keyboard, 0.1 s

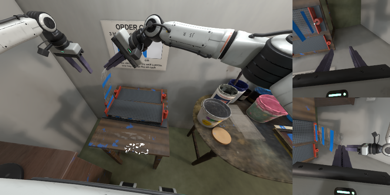R -176 231 411, -80 58 16, -57 -81 11, 2. L -371 322 524, 5 96 29, -99 0 17, 59. Base. Head 6 47. Camera 590, 0 73 68, 100 0 0

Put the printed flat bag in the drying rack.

R> d19 f10 s4 z4
